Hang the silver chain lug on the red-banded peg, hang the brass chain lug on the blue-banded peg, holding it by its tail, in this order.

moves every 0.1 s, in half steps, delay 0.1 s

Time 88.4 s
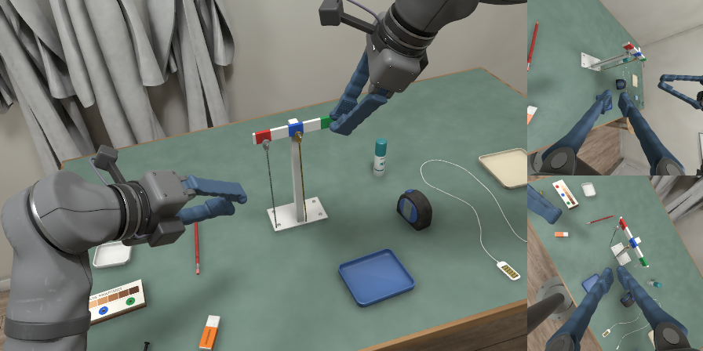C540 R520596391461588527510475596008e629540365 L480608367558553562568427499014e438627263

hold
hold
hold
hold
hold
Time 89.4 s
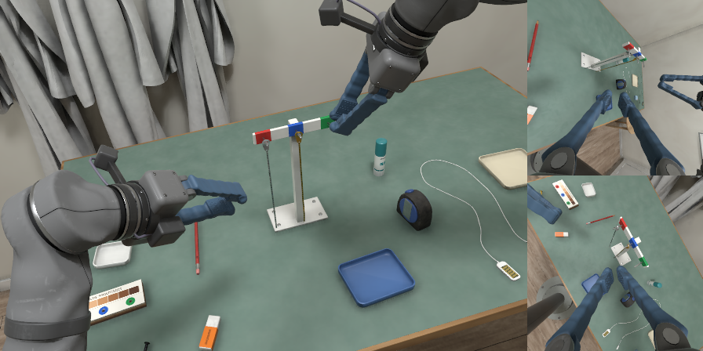C540 R520596391461588527510475596008e629540365 L480608367558553562568427499014e438627263

hold
hold
hold
hold
hold
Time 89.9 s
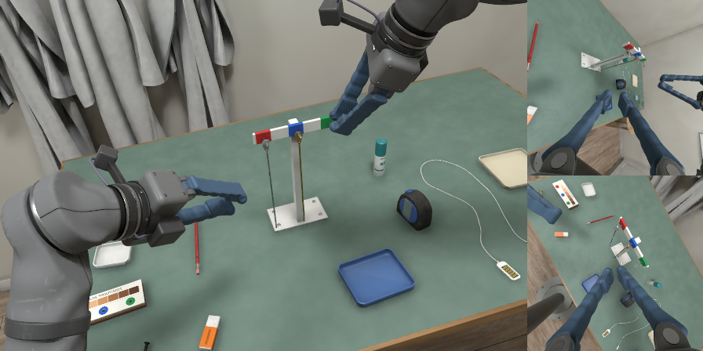C540 R520596391461588527510475596008e629540365 L480608367558553562568427499014e438627263

done
